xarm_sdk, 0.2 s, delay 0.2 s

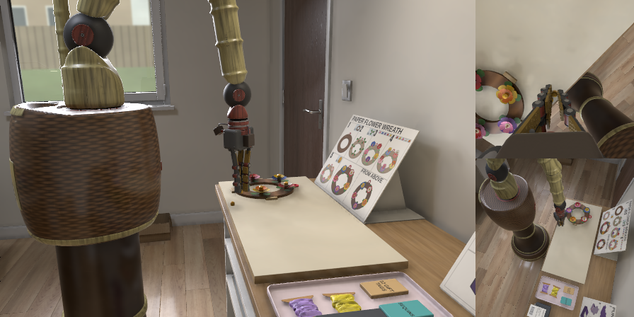R 420 -123 94, 1 0 -100, -87 -50 -1, 12. Base. Camera -34 -1180 445, 38 90 -22, 92 -39 -2
arm.set_servo_cartesian([419.8, -122.8, 94.1, -179.6, -0.4, -60.0])
arm.set_gripper_position(77)
base.move(0.0, 0.0, 0.0)

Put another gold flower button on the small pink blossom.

arm.set_servo_cartesian([458.7, -33.2, 95.5, -179.8, -0.2, -60.0])
arm.set_gripper_position(64)
base.move(-0.1, -0.2, 0.0)
